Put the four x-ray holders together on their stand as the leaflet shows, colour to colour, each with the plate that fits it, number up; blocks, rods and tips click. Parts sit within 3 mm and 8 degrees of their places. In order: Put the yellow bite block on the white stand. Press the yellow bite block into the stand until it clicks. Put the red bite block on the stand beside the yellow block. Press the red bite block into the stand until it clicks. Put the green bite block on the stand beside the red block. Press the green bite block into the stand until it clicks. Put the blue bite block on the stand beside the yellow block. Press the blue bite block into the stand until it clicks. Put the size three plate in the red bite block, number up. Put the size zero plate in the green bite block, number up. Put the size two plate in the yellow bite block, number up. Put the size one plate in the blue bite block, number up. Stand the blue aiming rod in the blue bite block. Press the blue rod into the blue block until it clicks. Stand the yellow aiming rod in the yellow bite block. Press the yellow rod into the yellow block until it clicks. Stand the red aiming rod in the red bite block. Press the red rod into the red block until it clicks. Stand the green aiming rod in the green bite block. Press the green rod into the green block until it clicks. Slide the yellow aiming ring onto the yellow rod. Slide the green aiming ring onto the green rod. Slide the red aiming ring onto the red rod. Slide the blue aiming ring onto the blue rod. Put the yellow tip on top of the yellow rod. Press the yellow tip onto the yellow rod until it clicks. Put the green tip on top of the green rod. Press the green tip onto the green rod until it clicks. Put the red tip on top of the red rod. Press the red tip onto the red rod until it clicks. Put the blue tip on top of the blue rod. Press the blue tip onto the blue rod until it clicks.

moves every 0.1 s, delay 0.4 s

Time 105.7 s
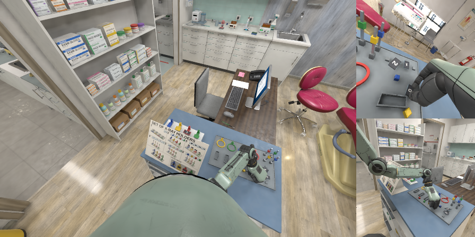C551 R630727316504600503573499431003t519539649i522570651m508552580r487550571e540656276

R456475537499496501500m500501499r500501499
R453483540499496501500
R452488540500496501500
R451491541500496501500
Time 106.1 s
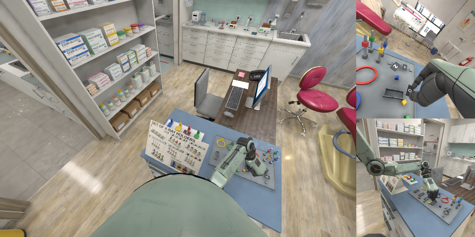C551 R620711325504600503575499434003t519539649i522570651m508553577r487551568e534657277

R450495541500497501500
R451498541500497501500
R451500542499496501500
R451501542499496501500
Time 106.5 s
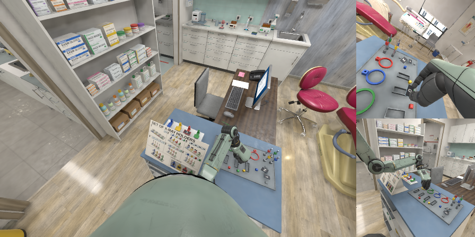C551 R599705342504600503579499438004t519539649i522570651m508554576r487551568e526657282

R451504541500496502500
R451506541500496502500
R451508540500496501500
R451511540501496501500
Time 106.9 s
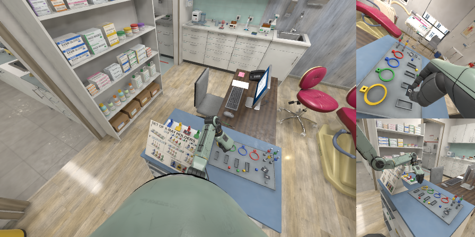C551 R577705360504600502582498442004t519539649i522570651m508554576r487552568e520654292

R457514536501496501500
R465515530500497501500
R471516525500497501500
R479517518
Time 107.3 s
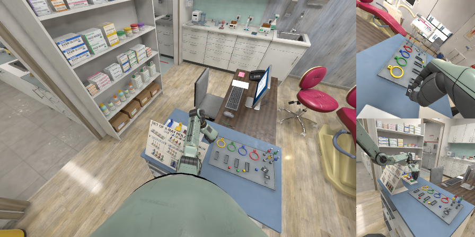C551 R555709377503600501585498447004t519539649i522570651m508554576r487552568e513647304

R488518510
R495513504
R499505501
hold
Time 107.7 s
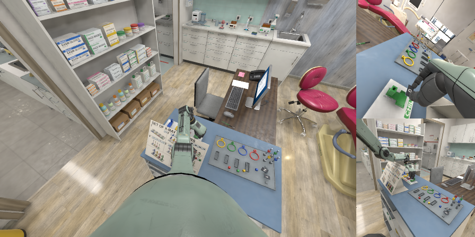C551 R542716388503600501587498450004t519539649i522570651m508554576r487552568e508638316

hold
R501501500501504500500
R501502501501507500500
R500502501
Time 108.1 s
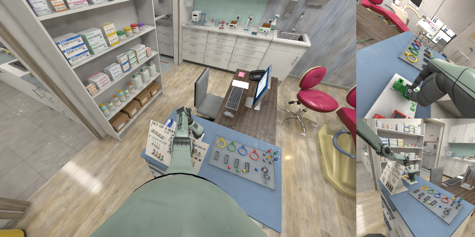C551 R540720389502600501587499451004t519539649i522570651m508554576r487552568e507635318

R500503500500502500500
R500504499
R500503500
hold
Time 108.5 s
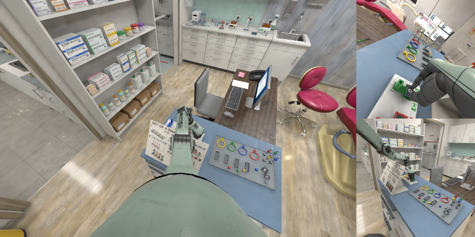C551 R541720389502600502584499445004t519539649i522570651m508554576r487551568e508632321

R500501500
hold
hold
hold
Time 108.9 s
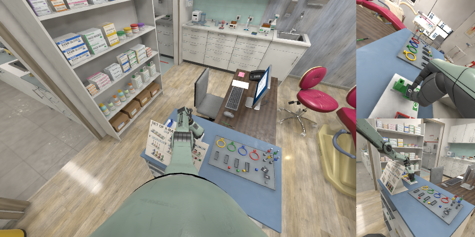C551 R541722389502600502583499445004t519539649i522570651m508554576r487552568e508630323

Rt501509498i500492497m500500502r500499502
Rt501501499i499501499m500496505r500499506
Rt501496500i498507500m500499511r500496509
Rt501495500i499509500m500500510r500497508
R500500500r500499506
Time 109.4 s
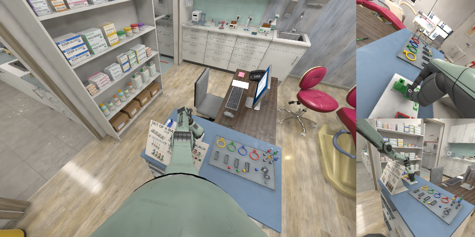C551 R541722389502600502583499445004t519539649i522570651m508554577r487551568e508630323

Ri500503500m500500503
Rm500500502
Rr500500501
R500496501
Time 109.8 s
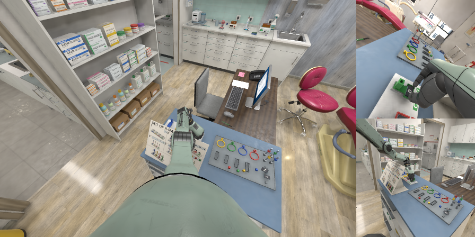C551 R541722389502600502583499445011t520535649i521578650m508552588r487548578e508630323

R500492500i500499500
R500491499
R500492499
R500495500
R500498500
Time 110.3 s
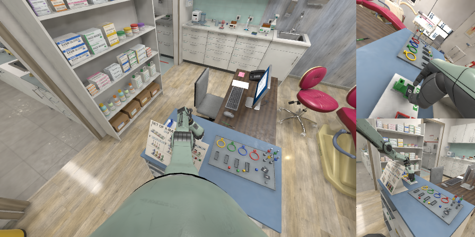C551 R541721390502600502583499445012t520534649i521579650m508552590r487548580e508631322

hold
hold
R503492498t500499500i499502500
R508484495500500499500t500497500i499503500
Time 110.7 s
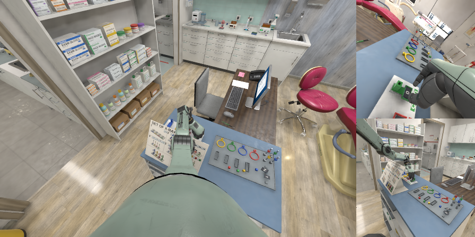C551 R541718389502600502583499445012t519534649i521578650m508552590r487548580e508633320

R520479489499501498500
R532478482498503497500
R539480477498503496500
R542484476498503496500
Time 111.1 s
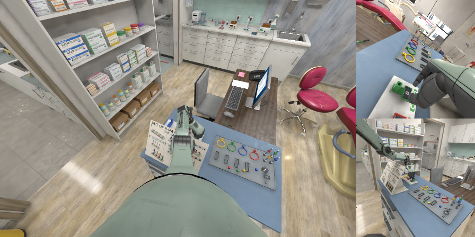C551 R542715389502600502583499445013t519534649i521579650m508552590r487548580e508636317

R544487475498504495500
R544488475498504495500
R543490475498503495500
R545491475498503495500
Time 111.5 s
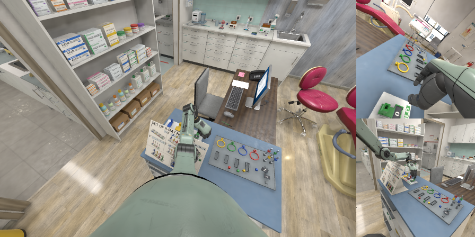C551 R556706381507600500581494442016t519531649i520581650m508552590r487548580e514643310

R545493474498504495500
R544493475498504495500
R544494475497503495500
R544495475497503495500
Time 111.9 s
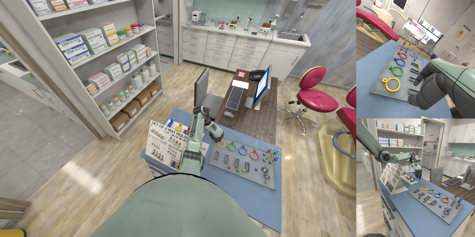C551 R576701370513599497578488438016t519531649i520581650m508552590r487548580e521647304

R544495475498503495500
R544496475498503495500
R544496475498504496500
R544497476498504496500
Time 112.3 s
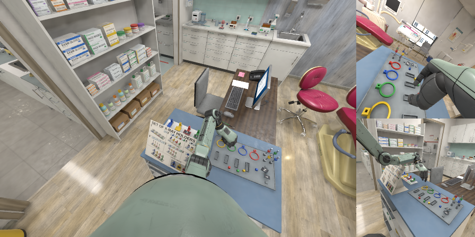C551 R596698359519598493573481435016t519531649i520581650m508552590r487548580e528647300

R544497475497503495500
R544498475497503495500
R544499475498503495500
R544500475498503496500
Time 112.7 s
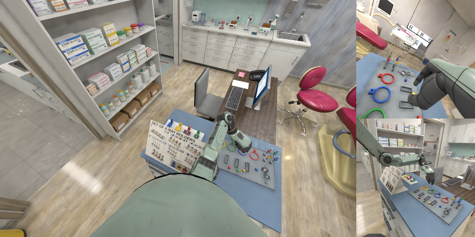C551 R616697348524596489568475431016t519531649i520581650m508552590r487548580e536646298

R543502475497503496500
R540504477498503496500
R529507483499502497500
R517509489
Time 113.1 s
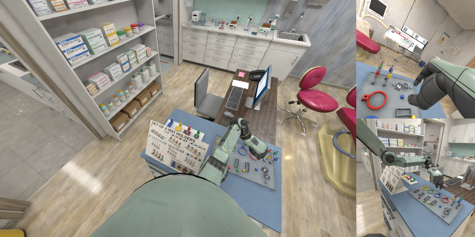C551 R636696337529594484563468429016t519531649i520581650m508552590r487548580e546642297

R507506495
R501502499500500499500
hold
hold
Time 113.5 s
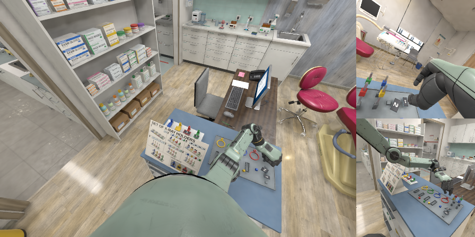C551 R651698328532593480559464428016t519531649i520581650m508552590r487548580e554636298

hold
R500504500e500505500
R500511500e500512500
R500519500e500518500
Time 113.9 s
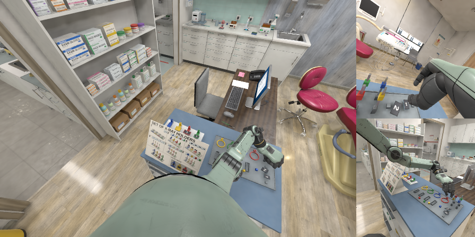C551 R652699327533592480559463428016t519531649i520581650m508552590r487548580e555636298

R500525500e501520501
R500527500e501520501
R500523500e500520501
R500520500e500520500
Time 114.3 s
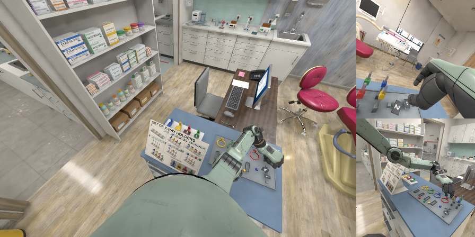C551 R652699328533592480559463428016t519531649i520581650m508552590r487548580e555637298

R499519500e499521500
R500519500e499521500
R500517500e499522499
R500511500e498520498
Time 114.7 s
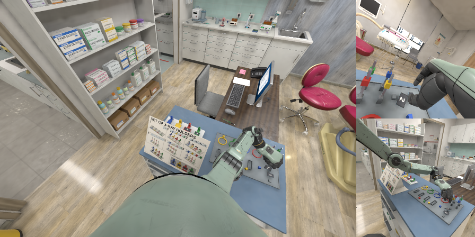C551 R652701327533592480559463428016t519531649i520581650m508552590r487548580e555637298

hold
hold
hold
hold
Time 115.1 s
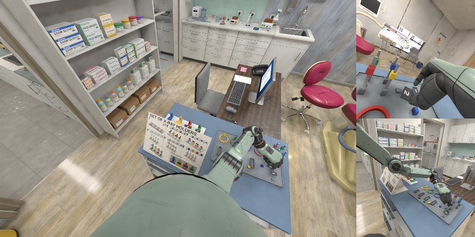C551 R652700327533592480559463428016t519531649i520581650m508552590r487548580e555637298

hold
R505506499501498501500
R508511497503497502500
R508513495503498502500
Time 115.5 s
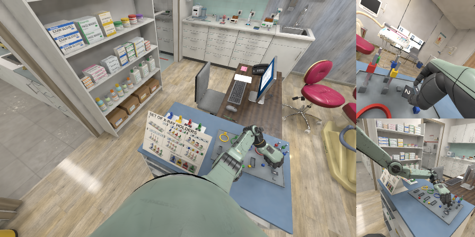C551 R652699327533592480559463428016t519531649i520581650m508552590r487548580e555636298

R506513496502499502500
R503508498
hold
R500503499
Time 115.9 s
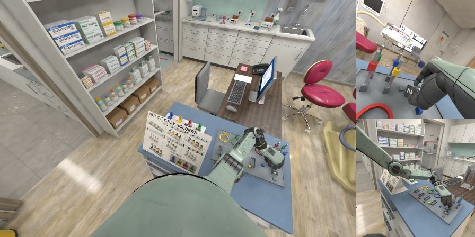C551 R655703326532593484561467428016t519531649i520581650m508552590r487548580e556636296

hold
R500502499500500500500
hold
hold
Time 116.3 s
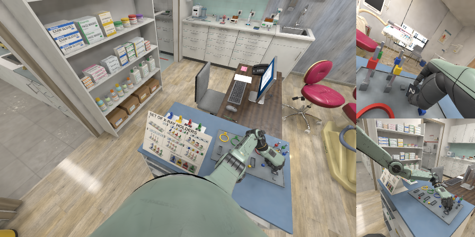C551 R656705326531594485562468428015t519532648i520581650m508552590r487548580e558635297

Rt501501501i500497500
Rt501505500i501494500
hold
Rt501506500i501494500
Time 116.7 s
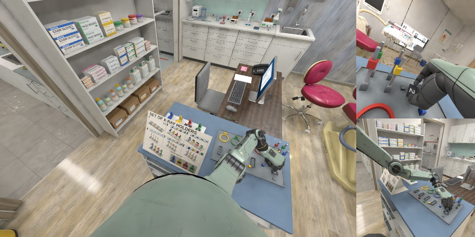C551 R656705326531594485562469428015t519532648i520581650m508552590r487548580e558635296

R500502499i500493500
Rt500499500i501493500
Ri501491499
Rt500503499i501495499
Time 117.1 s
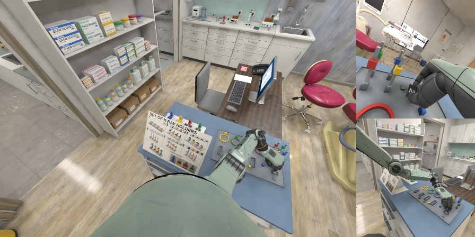C551 R656705326531594485562469428010t519535649i521576651m508552590r487548580e558635296

Rt500508498i501492497m500500499r500500499
Rt501513497i502488496m500499496r500500497
Rt502517496i503484495r500500496
Rm500500496r500500496
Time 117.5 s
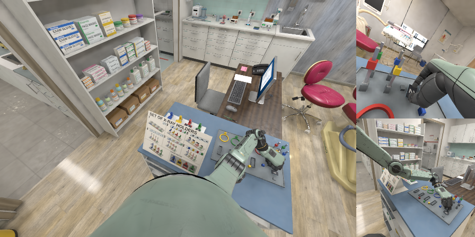C551 R656705326531594485562468428009t519534649i521572651m508552590r487548580e558635296

Rt502516496m500500496r500500496
Rm500500496r500500497
Rm500500496r500500497
R500502500500499500500m500500496r500501497
R497497502500497500500
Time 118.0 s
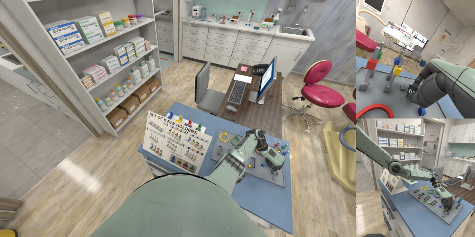C551 R656705326531594485562468428007t519536649i522572651m508552585r487548575e558635296

R494491505500495501500m500500496r500501497
R492489506500490502500
R490491506501486502500
R489494506501484501500m500502499r500502499
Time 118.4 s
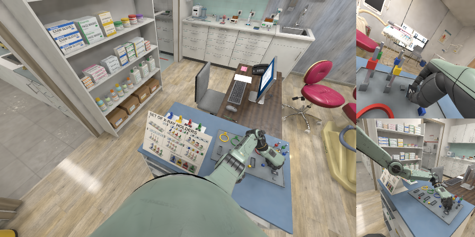C551 R656704326531594486563468429007t519536649i522572651m508552580r487549571e556637295

R489494507501483502500
R487494509501478503500
R485494510501474503500
R482493511501472504500
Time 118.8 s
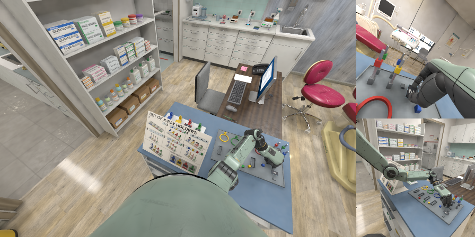C551 R652700329530595491575471440008t519536649i522572651m508552577r487550569e547647287

R480492514502469505500
R479493516502468505500
R479494517501468505500
R478493518501468505500
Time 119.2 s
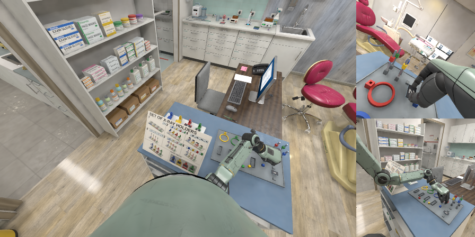C551 R645698334527596502592475470008t519536649i522572651m508554576r487551568e538656276

R477492519501468506500
R476493521500468506500
R474493523500466506500
R472494524500465507500
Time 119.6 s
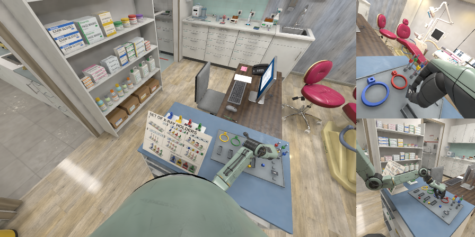C551 R635695341516598513597482516008t519536649i522572651m508554576r487551568e533660269

R470493526500466507500
R468493527499466507500
R466493529498466506500
R465493530498466506500
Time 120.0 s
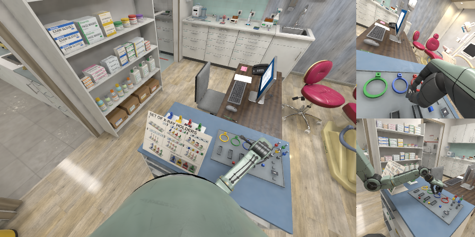C551 R623691351501599516579490561008t519536649i522572651m508554576r487551568e537659269

R462493531498467506500
R460493532498468505500
R458493532498469504500
R456493533498470504500
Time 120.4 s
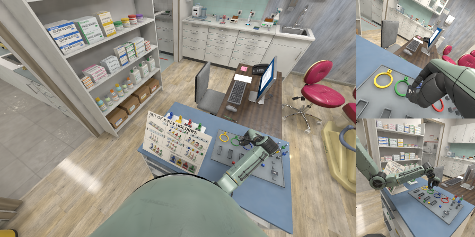C551 R608688362486599510539496592008t519536649i522572651m508554576r487551568e545653276

R453493533498471503500
R451493533498472502500
R449494533499474502500
R448495532499476502500
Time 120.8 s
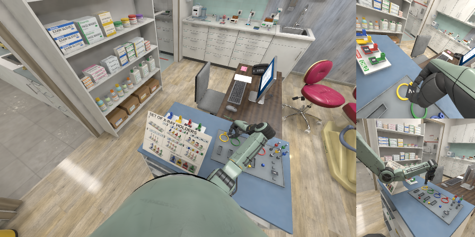C551 R590685375479598498492501600008t519536649i522572651m508554576r487551568e549645290

R446496531499478501500
R444497530500480500500
R443498528501482499500
R442499526501484499500
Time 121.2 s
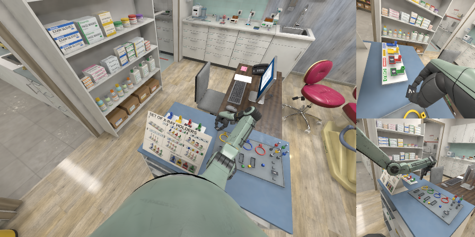C551 R569683389480597487452502588008t519536649i522572651m508554576r487551568e547635305

R441501524502486499500
R441504521502488499500
R440509517503490500500
R441513514504492500500
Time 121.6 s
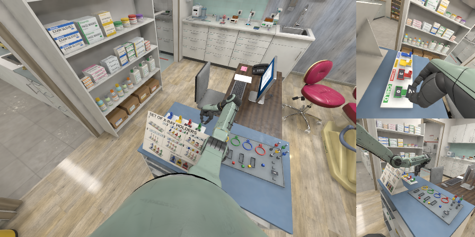C551 R544682401486597481428503570008t519536649i522572651m508554576r487551568e539627318

R448520509504495500500
R457526505503497500500
R474526502502498500500
R489522500
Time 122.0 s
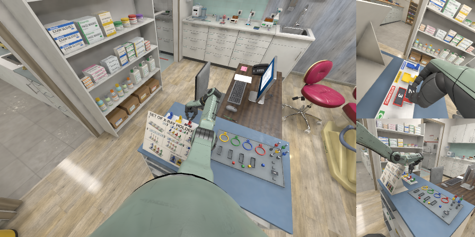C551 R518685409491598482417502556008t519536649i522572651m508554576r487551568e526624325

R498513500
hold
hold
hold
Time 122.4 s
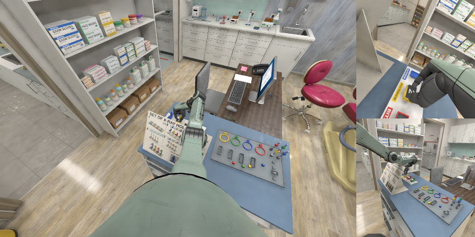C551 R502695411492599485414501551008t519536649i522572651m508554576r487551568e520625326

hold
R501502499e500499498
Re501493500
Re501485502
